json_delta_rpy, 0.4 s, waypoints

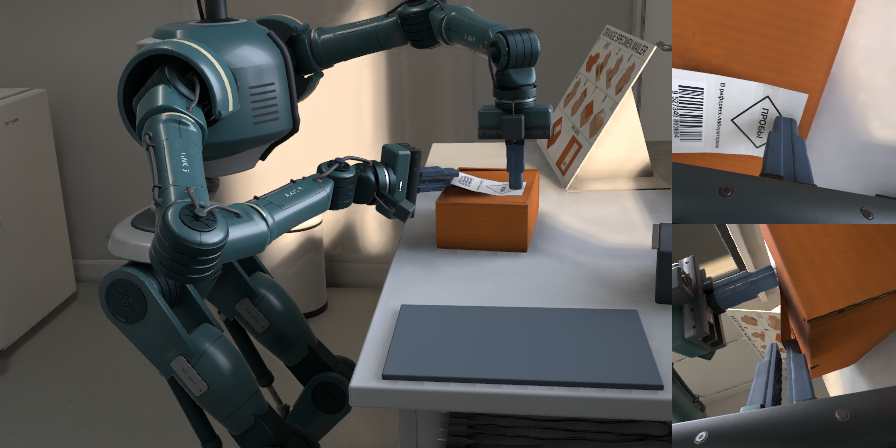R 436 -47 927, 71 70 -11, -14 -1 -99, 7. L 540 -28 920, 2 -1 -100, 100 2 2, 0. Base. Camera 693 -1413 1296, -30 90 -30, 95 30 -5

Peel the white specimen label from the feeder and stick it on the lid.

{"right": {"position": {"x": -8.9, "y": -55.2, "z": 10.0}, "rotation": {"roll": -4.6, "pitch": 4.8, "yaw": 5.5}, "grip": 0.28}, "left": {"position": {"x": -15.8, "y": 0.3, "z": 10.0}, "rotation": {"roll": 0.0, "pitch": 0.2, "yaw": 0.5}}, "base": {"forward": 0.0, "left": -0.2, "turn_left": 0.0}}
